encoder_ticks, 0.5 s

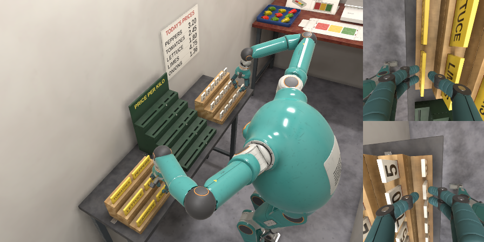R joints 118 115 -102 128 93 -70 -143, 389 -406 90, 15 -1 -99, -99 0 -15, 18, tips 0 -18 146, 12 17 146, -12 17 146. L joints 64 115 -48 128 -81 66 38, 390 391 96, 15 0 -99, 99 -1 15, 17, tips 0 18 145, 12 -16 147, -12 -16 147. Torso joints 417. Base. Camera -150 945 1191, 43 -59 -68, -85 -53 -7
3387,3352,884,3503,3106,1256,420,18,0,-18,146,12,17,146,-12,17,146,2781,3351,1507,3505,1126,2804,2481,17,0,18,145,12,-16,147,-12,-16,147,417,0,0,2048

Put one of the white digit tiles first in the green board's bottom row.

3358,3343,866,3504,3080,1302,434,0,0,-9,146,12,8,147,-12,8,147,2781,3351,1507,3505,1126,2804,2481,17,0,18,145,12,-17,147,-12,-17,147,417,0,0,2048
